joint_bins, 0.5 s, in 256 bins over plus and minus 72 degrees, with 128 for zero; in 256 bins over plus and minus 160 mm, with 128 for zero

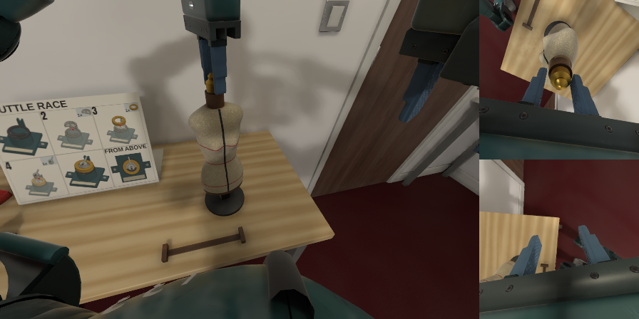R joints 152 35 -102 118 -54 105 124, 308 -163 390, 28 -31 -91, -75 -66 0, 57. L joints 122 30 -87 89 -62 109 -166, 428 127 369, 0 1 -100, 76 65 1, 37. Torso joints 312. Base. Head 11 43. Camera 111 16 485, 72 14 -68, 20 -98 0

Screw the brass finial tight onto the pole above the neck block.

128 128 128 128 128 128 128 132 134 128 120 128 132 124 166 88 127 128 128 128 128 128
